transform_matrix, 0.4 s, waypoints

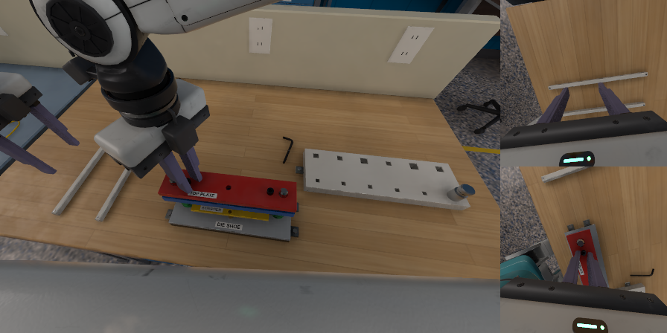R 315 122 135, 0 0 -100, 87 -50 0, 18. L 400 461 88, 0 0 -100, 99 -10 0, 73. Camera 141 2 448, 56 2 -83, 4 -100 0
right matrix: 0.497 0.868 -0.003 0.315 0.868 -0.497 0.003 0.122 0.001 -0.004 -1.000 0.135; gripper: 0.018
left matrix: 0.105 0.994 0.000 0.400 0.994 -0.105 -0.001 0.461 -0.001 0.000 -1.000 0.088; gripper: 0.073

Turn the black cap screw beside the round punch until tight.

right matrix: -0.377 0.926 -0.006 0.322 0.926 0.377 0.000 0.122 0.002 -0.005 -1.000 0.135
left matrix: 0.105 0.995 0.000 0.400 0.995 -0.105 -0.001 0.461 -0.001 0.000 -1.000 0.088
